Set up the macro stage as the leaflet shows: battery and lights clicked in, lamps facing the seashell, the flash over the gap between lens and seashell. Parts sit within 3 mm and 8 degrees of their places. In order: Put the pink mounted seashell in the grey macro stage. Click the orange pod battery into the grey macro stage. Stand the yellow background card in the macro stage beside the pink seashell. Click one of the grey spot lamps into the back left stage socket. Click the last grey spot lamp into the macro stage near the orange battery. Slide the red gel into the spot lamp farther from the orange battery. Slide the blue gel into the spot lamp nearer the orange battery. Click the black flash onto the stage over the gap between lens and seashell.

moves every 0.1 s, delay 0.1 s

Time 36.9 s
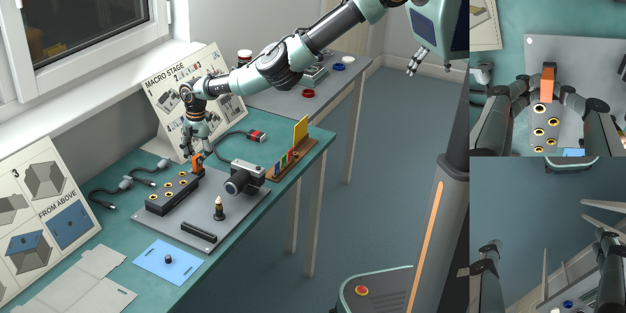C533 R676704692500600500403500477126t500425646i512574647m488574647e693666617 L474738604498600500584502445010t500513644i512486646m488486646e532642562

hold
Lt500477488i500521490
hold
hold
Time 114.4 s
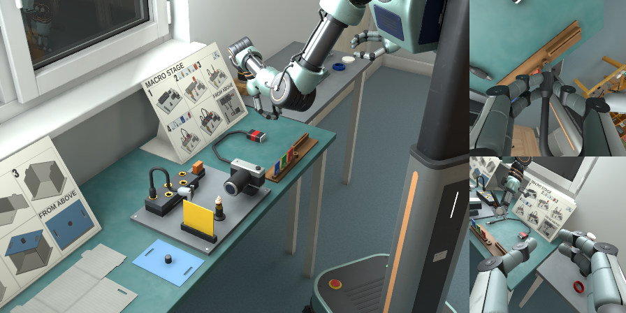C533 R608679683403524504494459591030t500476646i512523646m488523647e696670608 L534717637544589490586461532010t500514645i512486646m488487646e542664571

L457505471500523512500
L457504470498523511500
L457503470497523511500
L458502471496524511500
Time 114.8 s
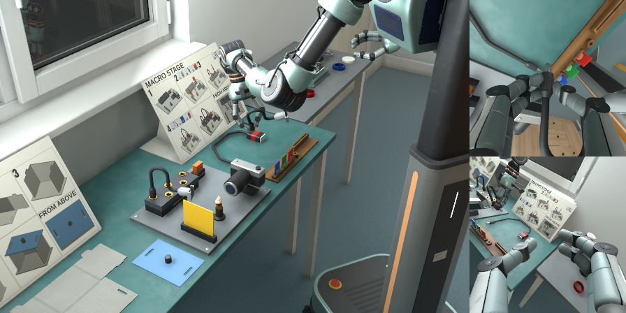C533 R608679683403524504494459591030t500476646i512523646m488523647e696670608 L514720625522595478597477501010t500514645i512486646m488487646e535660566

L459501472495524511500
L460502472493523511500
L460503473492522512500i500521490m500518492
L461504474492522512500
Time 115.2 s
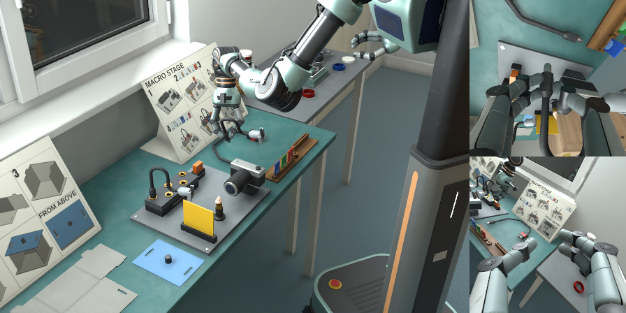C533 R608679683403524504494459591030t500476646i512523646m488523647e696670608 L495721612497594467594492468010t500514645i512486646m488487646e531657561

L461506473492523511500
L463506475492522511500
L464507475491521511500
L464507475490522511500
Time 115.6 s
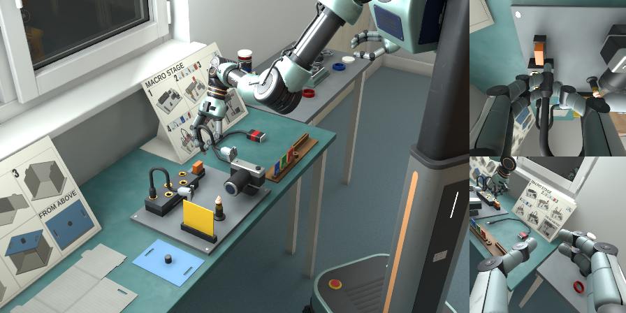C533 R608679683403524504494459591030t500476646i512523646m488523647e696670608 L477724601470587461579500439010t500514645i512486646m488487646e531656556

L467508478490521510500
L477514484493515507500
L489518491497509504500
L497513496
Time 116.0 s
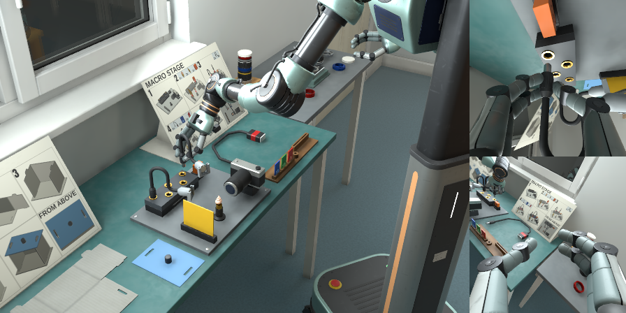C533 R608679683403524504494459591030t500476646i512523646m488523647e696670608 L464729593450577461561500421010t500514645i512486646m488487646e532656552

hold
L501499500500500500500
hold
hold
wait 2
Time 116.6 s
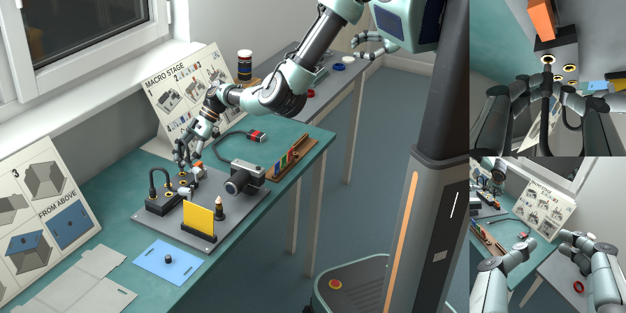C533 R608679683403524504494459591030t500476646i512523646m488523647e696670608 L463732593448577462559500419010t500514645i512486646m488487646e533657553

L502498500
hold
L501498500
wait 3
L502502499500499502500
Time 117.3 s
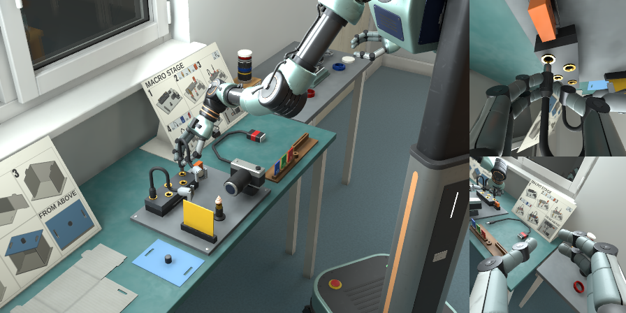C533 R608679683403524504494459591030t500476646i512523646m488523647e696670608 L463732593448577462559500419010t500514645i512486646m488487646e533657553

L502505499500498503500
L502506500500498502500
L501506500
L501507499
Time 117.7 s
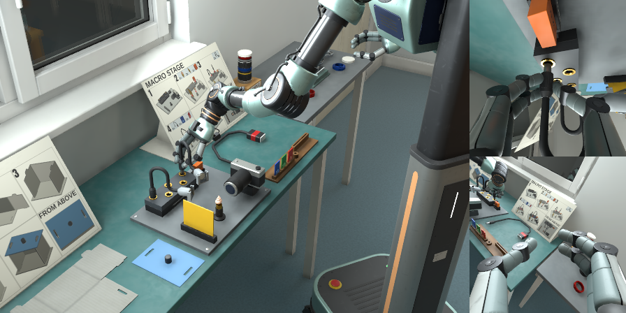C533 R608679683403524504494459591030t500476646i512523646m488523647e696670608 L463734593447575461561502421010t500514645i512486646m488487646e535658555

L501507499
hold
hold
L501499499
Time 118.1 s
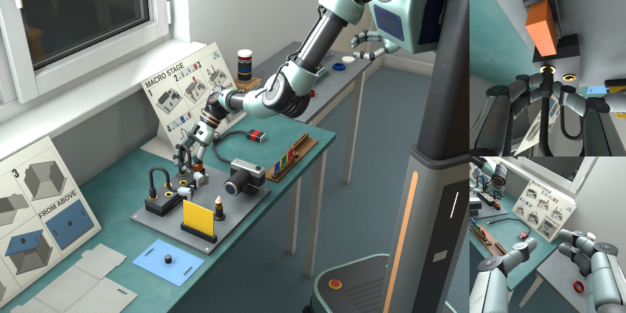C533 R608679683403524504494459591030t500476646i512523646m488523647e696670608 L463737593447575461561502421010t500514645i512486646m488487646e536659557

L501499499
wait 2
L501502500
L501506500
L501507500
L501507500
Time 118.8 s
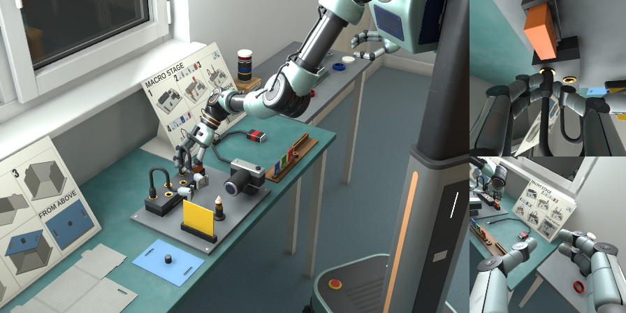C533 R608679683403524504494459591030t500476646i512523646m488523647e696670608 L463738593447575461561502421010t500514645i512486646m488487646e536660558

L501507500
L501506499500499499500
hold
L501506499500500499500
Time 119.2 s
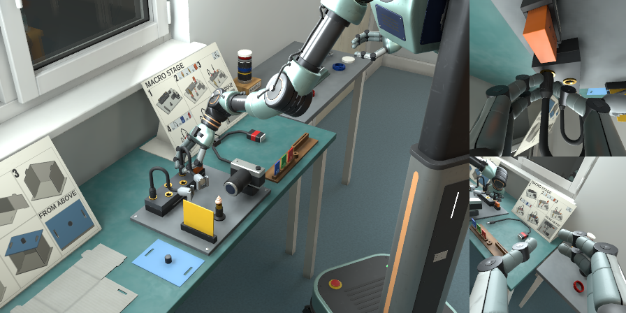C533 R608679683403524504494459591030t500476646i512523646m488523647e696670608 L464739593447575460561502421010t500514644i512486646m488487646e537660559

hold
L501503499
L501499499
L501498499
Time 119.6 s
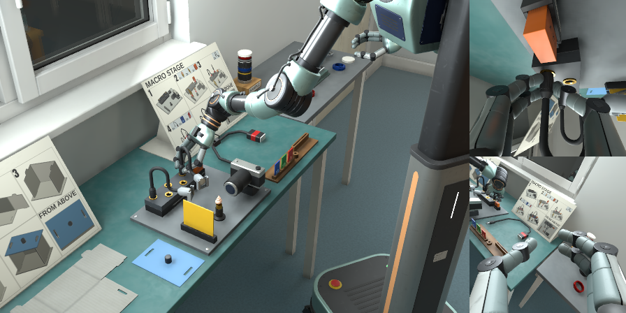C533 R608679683403524504494459591030t500476646i512523646m488523647e696670608 L464739593447575460561502421010t500514644i512486646m488487646e537660559

L501497500
hold
L501497500
hold
hold
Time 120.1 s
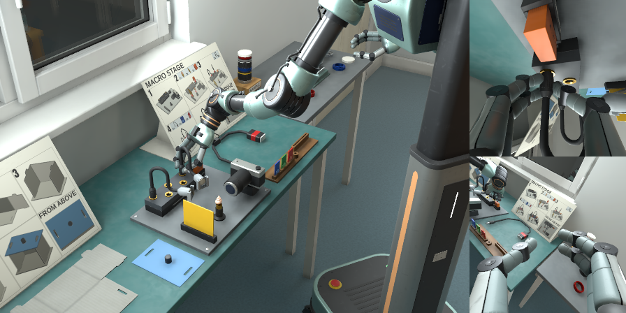C533 R607679683403525504494459591030t500476646i512523646m488523647e696670608 L463739593448575460561501421010t500514645i512486646m488487646e536660558

hold
hold
L501496500
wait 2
Lt500488495i500511496m500509497
Lt500499500i500501500m500501500
Lt500501500i500499500m500499500
L501496499t500502500i500497500m500497500
Lt500503499i500496499m500496499
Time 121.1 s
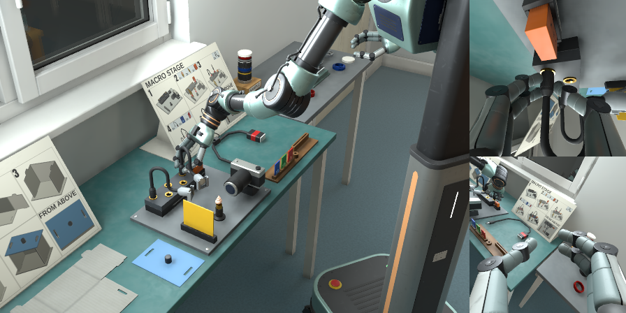C533 R608679683403524504494459591030t500476646i512523646m488523647e696670608 L463738593447575460561501421014t500516646i512485646m488486646e536660558

Lt500507500i500492500m500491500
Lt500509500i500491500m500491500
Lm500492501
hold
